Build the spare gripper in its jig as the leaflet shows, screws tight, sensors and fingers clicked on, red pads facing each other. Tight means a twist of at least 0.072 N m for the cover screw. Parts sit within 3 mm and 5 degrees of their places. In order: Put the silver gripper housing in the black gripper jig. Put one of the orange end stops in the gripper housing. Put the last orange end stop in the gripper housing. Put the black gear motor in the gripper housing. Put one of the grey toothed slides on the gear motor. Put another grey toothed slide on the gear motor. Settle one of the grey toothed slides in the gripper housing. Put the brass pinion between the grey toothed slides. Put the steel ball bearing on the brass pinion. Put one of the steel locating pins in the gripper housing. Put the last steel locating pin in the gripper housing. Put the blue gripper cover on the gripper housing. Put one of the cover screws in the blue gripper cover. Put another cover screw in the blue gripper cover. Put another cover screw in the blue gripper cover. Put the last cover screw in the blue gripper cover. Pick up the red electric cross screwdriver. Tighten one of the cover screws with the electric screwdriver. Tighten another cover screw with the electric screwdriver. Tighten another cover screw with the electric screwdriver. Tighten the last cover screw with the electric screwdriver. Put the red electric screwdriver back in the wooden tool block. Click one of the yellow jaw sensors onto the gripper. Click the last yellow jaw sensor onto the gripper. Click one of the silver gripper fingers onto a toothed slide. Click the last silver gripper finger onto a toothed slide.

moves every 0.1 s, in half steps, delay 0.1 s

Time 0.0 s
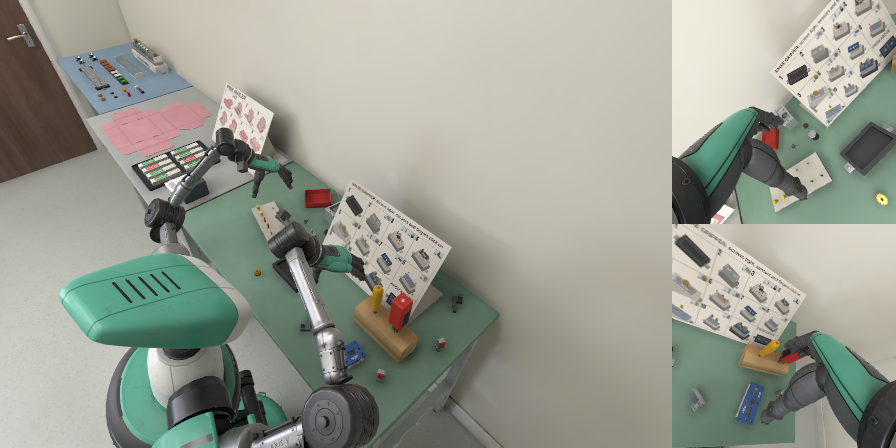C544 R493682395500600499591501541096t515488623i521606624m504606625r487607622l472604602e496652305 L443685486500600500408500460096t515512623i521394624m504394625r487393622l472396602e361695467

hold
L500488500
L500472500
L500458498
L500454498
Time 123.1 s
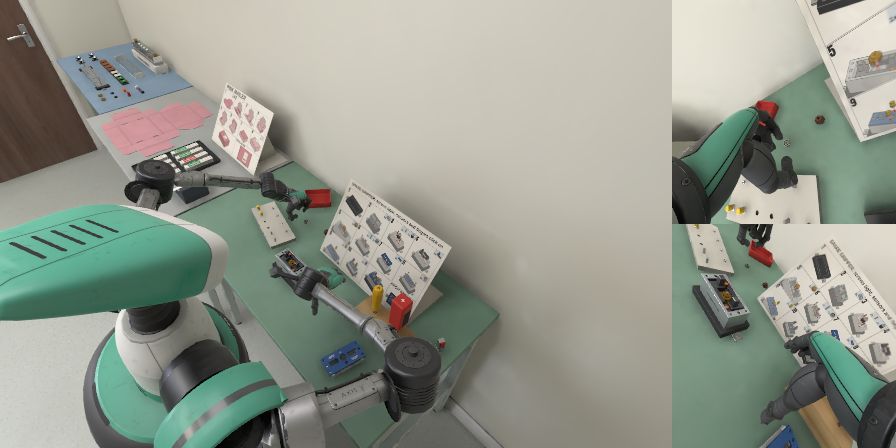C544 R484725412500600500537500593096t515488623i521606624m504606625r487607622l472604602e526655323 L462733507502600497436499423016t517475606i517431607m506457574r490460566l479461559e376652454

L505566564506492502500
L502558548504492502500
L502554534
L502544518
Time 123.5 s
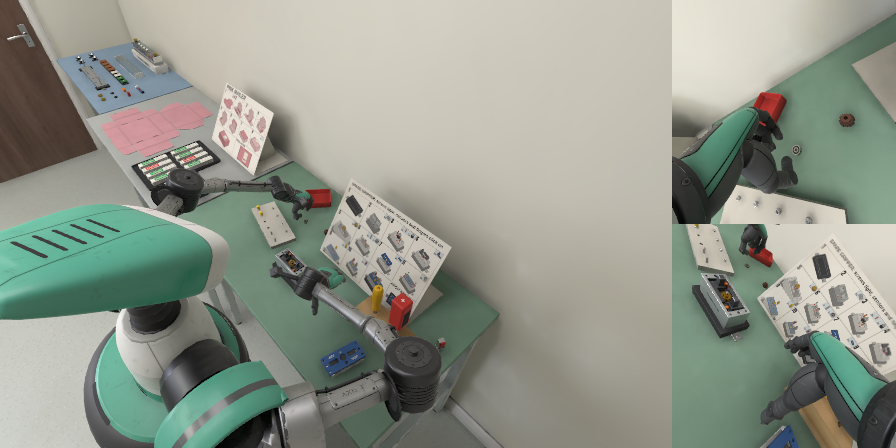C544 R484725412500600500537500593096t515488623i521606624m504606625r487607622l472604602e526655323 L464748523500600499442499419016t517475606i517431607m506457574r490460566l479461559e394663453

L500534506504498502500
L500520502
hold
hold
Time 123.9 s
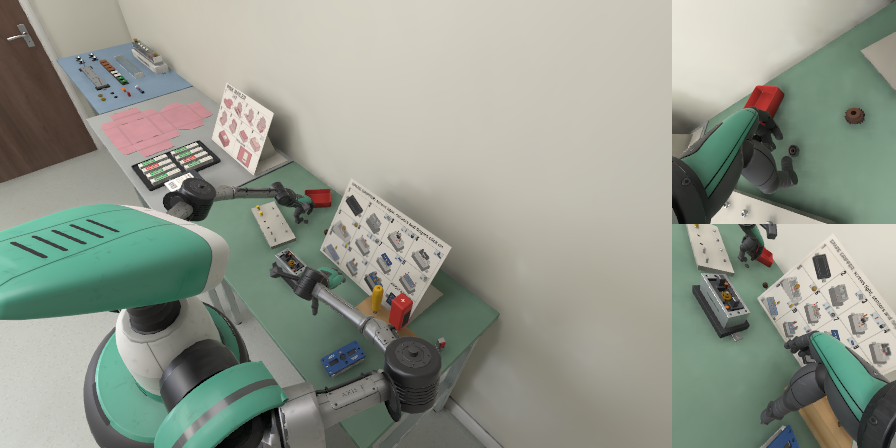C544 R484725412500600500537500593096t515488623i521606624m504606625r487607622l472604602e526655323 L464754524500600500443500418016t517475606i517431607m506457574r490460566l479461559e397666452

hold
L500502498
L500504498
L500506496
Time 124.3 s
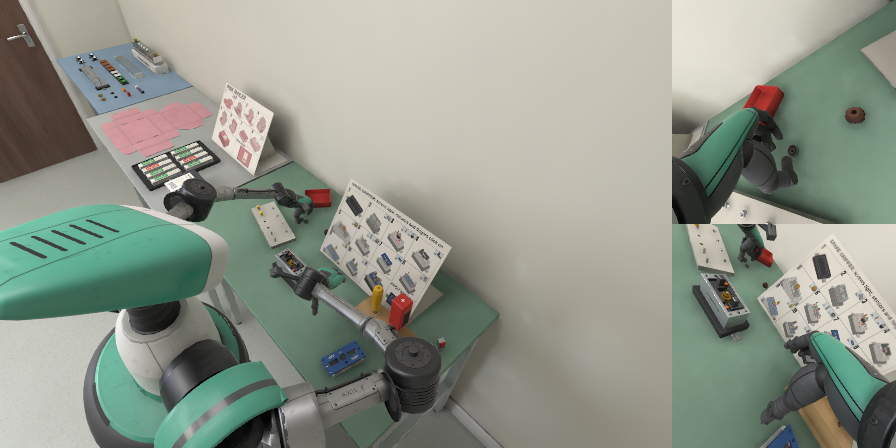C544 R484725412500600500537500593096t515488623i521606624m504606625r487607622l472604602e526655323 L464754524500600500443500418016t517475606i517431607m506457574r490460566l479461559e397666452

L502506496
L502508498498500498500
L502508498
L500508498500500500500
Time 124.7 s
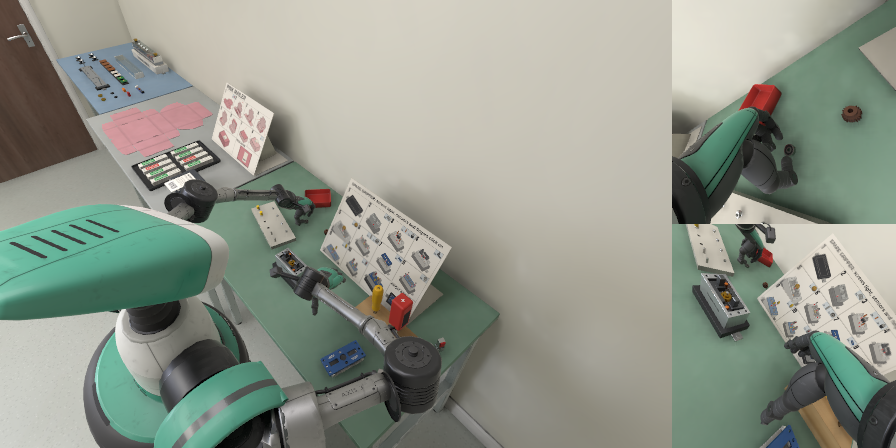C544 R484725412500600500537500593096t515488623i521606624m504606625r487607622l472604602e526655323 L465756524501600500443500418016t517475606i517431607m506457574r490460566l479461559e398667451

L500508498
L500508498
L500508500
L500508500
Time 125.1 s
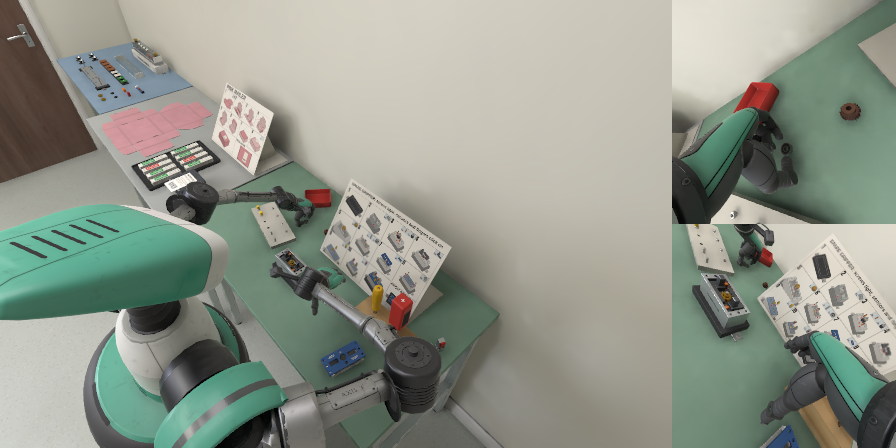C544 R484725412500600500537500593096t515488623i521606624m504606625r487607622l472604602e526655323 L465758523500600500442500418016t517475606i517431607m506457574r490460566l479461559e399669451

L500508500
L500510500
L498510500
L500498498
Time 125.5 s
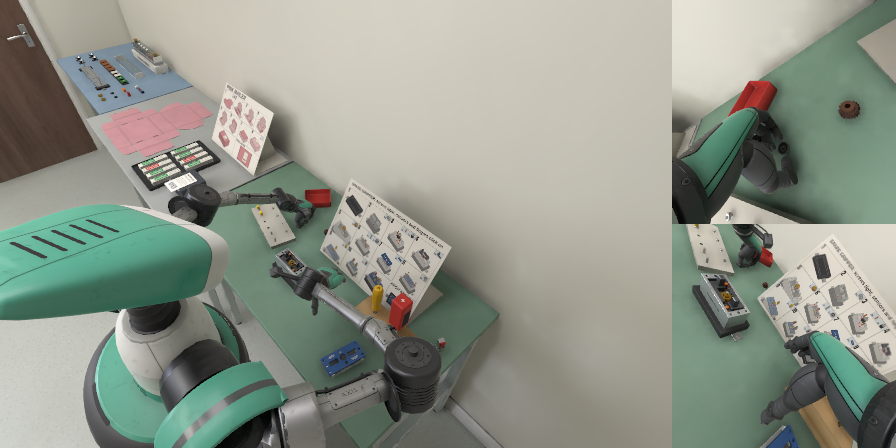C544 R484725412500600500537500593096t515488623i521606624m504606625r487607622l472604602e526655323 L465759524501600500443500418015t517475606i517432607m506457574r490460566l479461559e400670450

hold
L500500502i500500501
hold
hold
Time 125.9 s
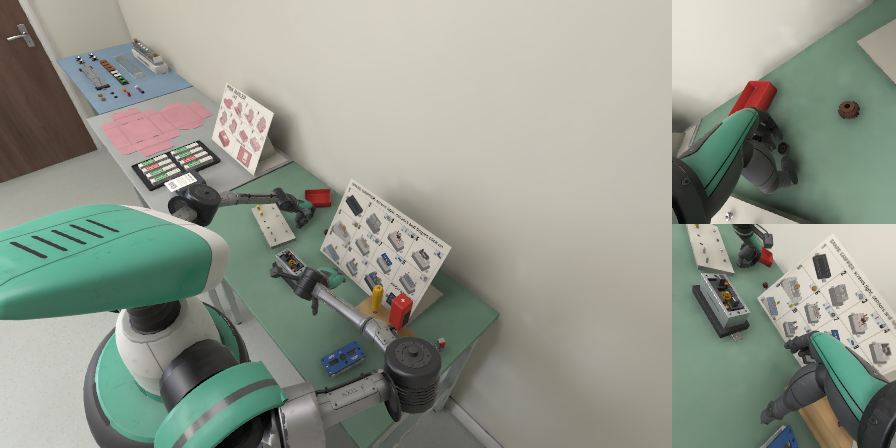C544 R484725413500600500537500593096t515488623i521606624m504606625r487607622l472604602e526655323 L465759524500600500442500418015t517475606i517432607m506457574r490460566l479461559e400670450

hold
Lt500496500i500504500
Lt501495500i501505500
hold
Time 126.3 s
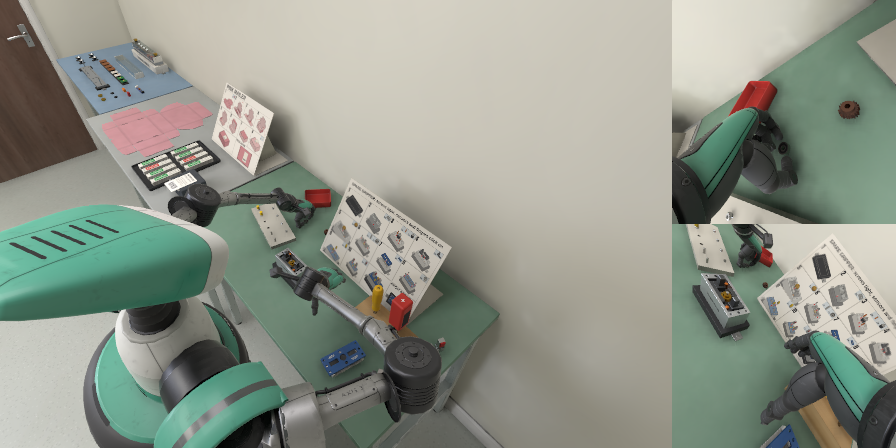C544 R484725412500600500537500593096t515488623i521606624m504606625r487607622l472604602e526655323 L465759523500600500443500418015t517474606i517432608m506457574r490460566l479461559e400670450

Li500505500
Lt500498500i500504500
Li500504500
Lt500501500i500501500
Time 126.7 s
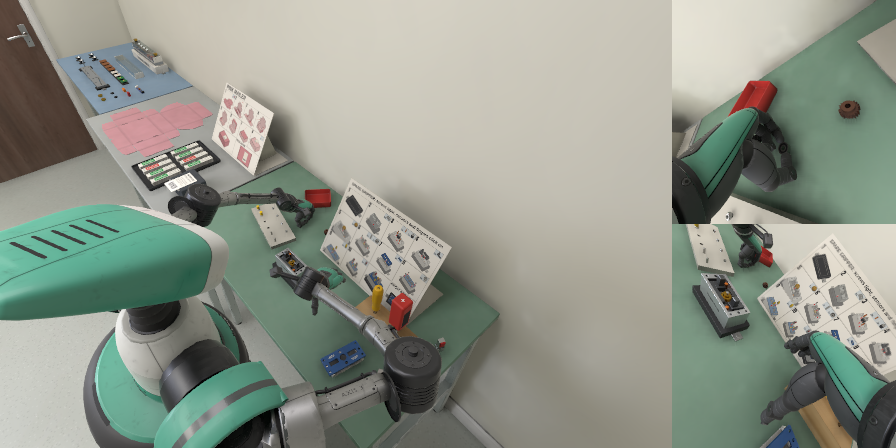C544 R484725412500600500537500593096t515488623i521606624m504606625r487607622l472604602e526655323 L465759524500600500443500418007t518470606i518438607m506457574r490460566l479461559e400670450

Lt500499499i500502499m500500499r500500499l500500499
L500494498t500497498i500503498m500500497r500500497l501500497
L500474496500502500500
L498450488500508500500t501496499i501505499m500500497r500500497l501499497
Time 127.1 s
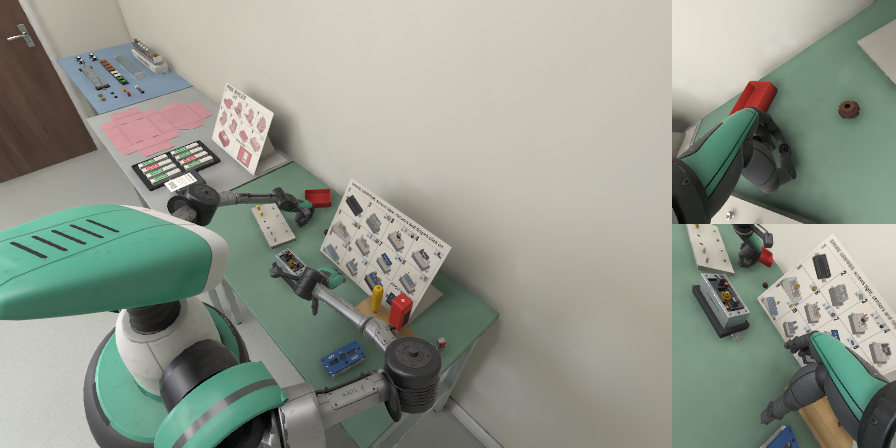C544 R484725412500600500537500593096t515488623i521606624m504606625r487607622l472604602e526655323 L465757523500600500442500418006t518469606i518439607m506457571r490460563l479461557e398668451

L496432462500522500500m500500497r500500497l501500497
L491424434500536500500m500500497
L489420414498548500500t500496498i501505498m500500497r500500497l500500498
L489426398498554502500m500500497l500500498
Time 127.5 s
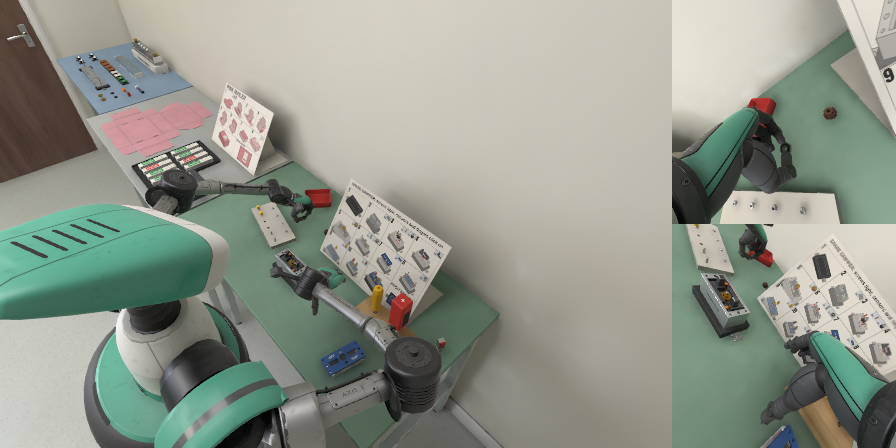C544 R484725412500600500537500593096t515488623i521606624m504606625r487607622l472604602e526655323 L463744514500600501428501431005t519469607i518440608m507457568r491460560l480461554e385660454

L489446384498556502500m500500497r500499497
L489466376498556500500m500500497l500499498
L487486372496554500500
L487496374496552500500m500499498r499499499
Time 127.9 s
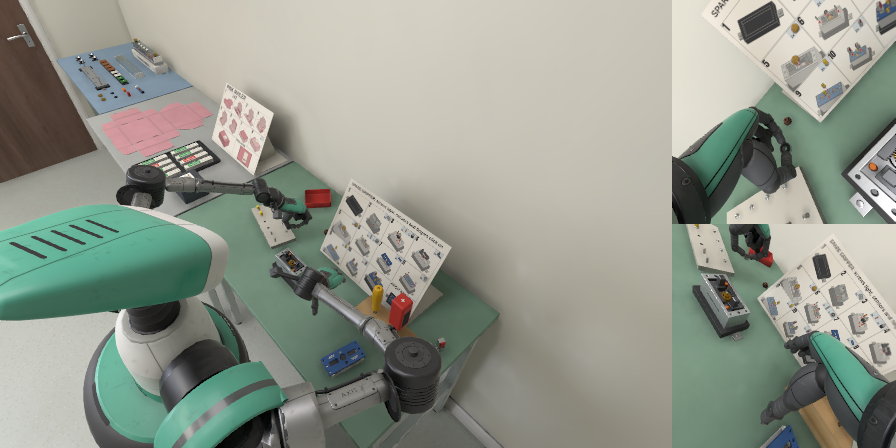C544 R484725412500600500537500593096t515488623i521606624m504606625r487607622l472604602e526655323 L460733486500600501405500469005t518468607i518440608m507457564r491459557l479460552e364653451

L487500382498548500500
L489502394498542500500m500499499r499499499l500499500
L491504412498536502500
L493508432498528502500e494494498
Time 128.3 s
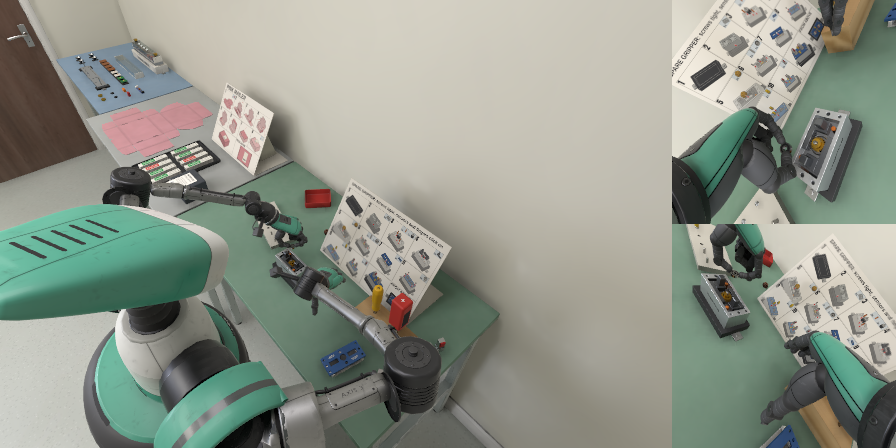C544 R484725412500600500537500593096t515488623i521606624m504606625r487607622l472604602e526655323 L457733464500600501400500500006t518468607i518440608m507455563r490458557l478459551e358653448

L496518460498518500500
L500522484
L500518494498502500500
hold
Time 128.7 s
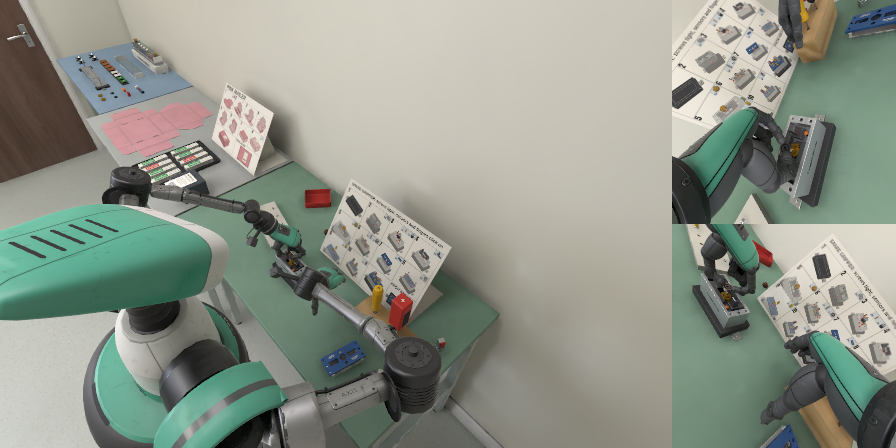C544 R484725412500600500537500593096t515488623i521606624m504606625r487607622l472604602e526655323 L457737458500600501400500508006t518468607i518440608m507455563r490458556l478459551e358653448

hold
hold
hold
L502498500498500508500
L504500500496500514500
